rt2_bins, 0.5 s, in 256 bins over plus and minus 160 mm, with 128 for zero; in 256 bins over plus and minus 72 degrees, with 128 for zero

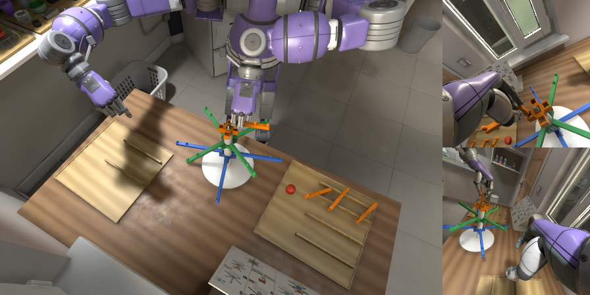R 479 -384 317, -11 24 -97, 68 73 10, 29, tips 15 16 125, 15 77 125, 6 43 74, -10 40 66. L 473 -34 306, 3 0 -100, -100 5 -3, 7, tips 15 -35 124, 24 -57 125, 5 -57 125, -10 -43 55. Base. Camera 930 -16 918, -51 -8 -86, -14 99 -1

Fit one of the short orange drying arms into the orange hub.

0 128 128 128 128 128 128 179 128 128 128 128 128 128 128 128 128 128 128 128 128 129 117 127 127 127 255 128 128 128 128 128 128 128 128 128 128 128 128 128 128 128
